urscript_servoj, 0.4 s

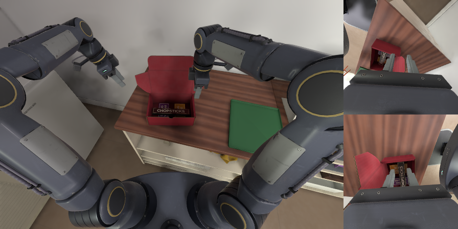R joints -32 25 -12 85 -13 78 -63, 460 -106 982, 0 1 -100, -100 4 0, 33. L joints 2 22 1 76 -1 76 -72, 517 226 994, 9 -33 -94, 95 32 -2, 33. Torso joints 405. Base. Head 0 55. Camera 45 1 1408, 57 0 -82, 0 -100 0
servoj([-0.5652, 0.4300, -0.2165, 1.4908, -0.2351, 1.3529, -1.1028]) # right
rq_move(178) # right
servoj([0.0284, 0.3844, 0.0222, 1.3350, -0.0261, 1.3350, -1.2652]) # left
rq_move(178) # left
set_torso([0.405])
set_base([0.000, 0.000, 0.0000])
set_head([0.0015, 0.9597])

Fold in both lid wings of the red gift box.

servoj([-0.4446, 0.4692, -0.2257, 1.2275, -0.2128, 1.5303, -1.2897]) # right
servoj([0.0976, 0.4941, 0.0984, 1.1869, 0.0866, 1.4270, -1.4891]) # left
set_base([0.000, 0.000, 0.0001])
